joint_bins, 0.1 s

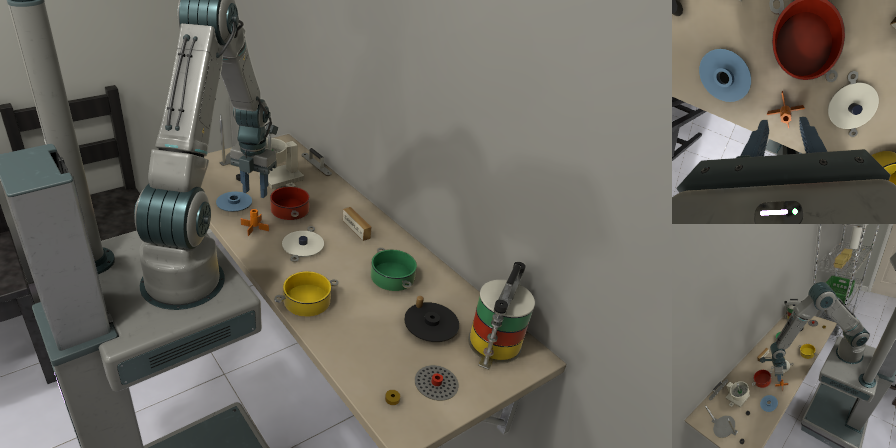R joints -46 34 -2 116 1 30 11, 380 317 115, 0 0 -100, 54 -84 0, 44. Torso joints 582. Base. Camera -207 -902 957, 47 67 -58, 83 -55 4

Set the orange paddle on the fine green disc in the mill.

128 131 128 129 128 124 128 101 128 128 128 128
